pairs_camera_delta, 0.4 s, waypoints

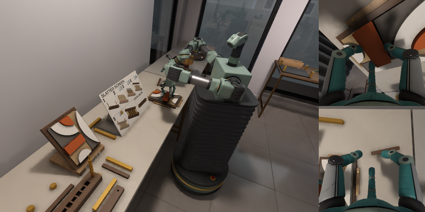R 49 -320 1611, -67 44 60, 65 -6 76, 52, tips 0 -34 147, 29 17 146, -30 17 147. L 81 -94 1476, -1 84 54, -93 -21 30, 54, tips 0 40 147, 26 -16 146, -29 -17 146. Base. Camera 827, 11 -81 -57

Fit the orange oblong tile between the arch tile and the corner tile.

R: position x=+0 y=+0 z=+0 grip=-1 thumb thumb_x=+0 thumb_y=+0 thumb_z=+0 index index_x=-1 index_y=+0 index_z=+0 middle middle_x=+0 middle_y=+0 middle_z=+0 | L: position x=-3 y=+11 z=+10 rotation rx=+0.6 ry=-0.6 rz=+1.8 grip=-15 thumb thumb_x=+0 thumb_y=-8 thumb_z=-2 index index_x=-2 index_y=+7 index_z=-1 middle middle_x=+1 middle_y=+5 middle_z=-1 | base forward=+0 left=+0 turn_left=+0.0
